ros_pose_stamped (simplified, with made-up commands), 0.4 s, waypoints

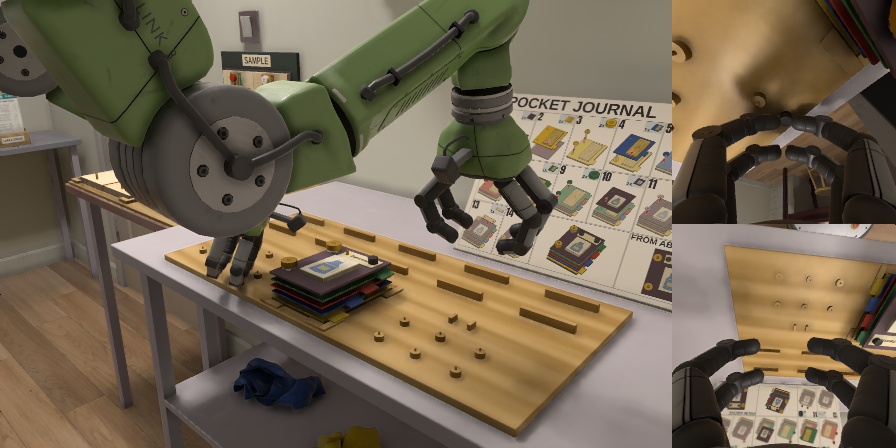R 437 -218 951, 20 3 -98, -13 99 0, 46, tips 19 -31 130, 18 31 130, -18 31 131, -18 -30 131. L 336 162 821, -19 24 -95, -79 -62 0, 9, tips 18 14 130, 18 -11 130, -18 -10 129, -18 9 129. Base. Camera -100 -529 1183, 66 68 -33, 71 -70 -2
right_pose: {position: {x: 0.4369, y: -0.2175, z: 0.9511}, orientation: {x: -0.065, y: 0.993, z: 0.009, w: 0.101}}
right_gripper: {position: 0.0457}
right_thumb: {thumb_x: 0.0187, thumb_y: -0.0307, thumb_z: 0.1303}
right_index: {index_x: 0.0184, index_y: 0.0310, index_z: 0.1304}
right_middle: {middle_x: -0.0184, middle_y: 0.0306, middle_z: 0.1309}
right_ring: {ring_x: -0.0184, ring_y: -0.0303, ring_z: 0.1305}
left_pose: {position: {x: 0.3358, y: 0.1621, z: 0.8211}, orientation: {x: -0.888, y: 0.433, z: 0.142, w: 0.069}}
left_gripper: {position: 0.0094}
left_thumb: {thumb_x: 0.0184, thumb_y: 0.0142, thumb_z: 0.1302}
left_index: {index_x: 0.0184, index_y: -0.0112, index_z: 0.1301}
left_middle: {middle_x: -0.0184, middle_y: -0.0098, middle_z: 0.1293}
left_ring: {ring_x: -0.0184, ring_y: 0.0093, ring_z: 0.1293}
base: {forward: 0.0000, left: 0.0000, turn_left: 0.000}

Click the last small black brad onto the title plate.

right_pose: {position: {x: 0.4365, y: -0.2173, z: 0.9509}, orientation: {x: -0.065, y: 0.993, z: 0.008, w: 0.101}}
right_gripper: {position: 0.0463}
right_thumb: {thumb_x: 0.0183, thumb_y: -0.0312, thumb_z: 0.1304}
right_index: {index_x: 0.0184, index_y: 0.0307, index_z: 0.1303}
right_middle: {middle_x: -0.0184, middle_y: 0.0308, middle_z: 0.1310}
right_ring: {ring_x: -0.0184, ring_y: -0.0301, ring_z: 0.1306}
left_pose: {position: {x: 0.3428, y: 0.1556, z: 0.8450}, orientation: {x: -0.886, y: 0.437, z: 0.141, w: 0.070}}
left_gripper: {position: 0.0000}
left_thumb: {thumb_x: 0.0183, thumb_y: 0.0110, thumb_z: 0.1296}
left_index: {index_x: 0.0184, index_y: -0.0075, index_z: 0.1296}
left_middle: {middle_x: -0.0184, middle_y: -0.0081, middle_z: 0.1294}
left_ring: {ring_x: -0.0184, ring_y: 0.0077, ring_z: 0.1294}
